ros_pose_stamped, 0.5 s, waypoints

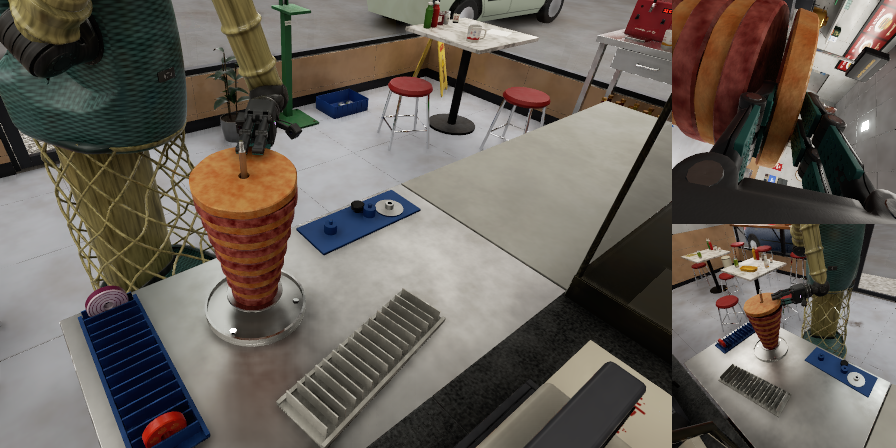R 651 -267 342, 40 -91 -12, 5 -11 99, 26. Camera 1090 -871 744, -31 73 -60, 90 42 5
pose: {position: {x: 0.6505, y: -0.2668, z: 0.3424}, orientation: {x: 0.731, y: 0.155, z: 0.134, w: 0.651}}
gripper: {position: 0.0265}

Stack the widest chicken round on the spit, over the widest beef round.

pose: {position: {x: 0.6365, y: -0.2365, z: 0.3427}, orientation: {x: 0.730, y: 0.155, z: 0.134, w: 0.652}}
gripper: {position: 0.0260}
